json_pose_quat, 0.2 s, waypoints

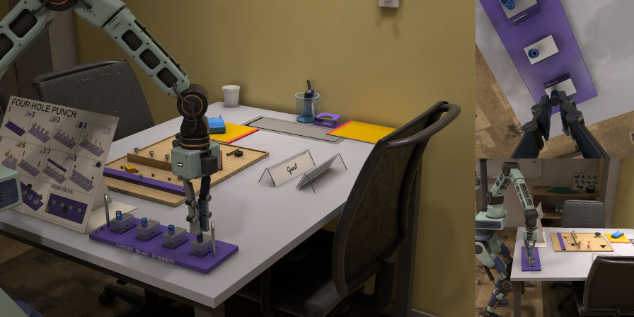R 333 -422 91, -2 -3 -100, 100 -5 -2, 14. Base. Camera -712 -1403 762, 72 60 -34, 63 -78 -2
{"arm": {"position": [0.333, -0.422, 0.091], "rotation": [0.002, 0.726, 0.688, -0.018], "gripper": 0.014}, "base": [0.000, 0.000, 0.000]}

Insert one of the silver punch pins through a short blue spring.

{"arm": {"position": [0.333, -0.422, 0.086], "gripper": 0.008}}
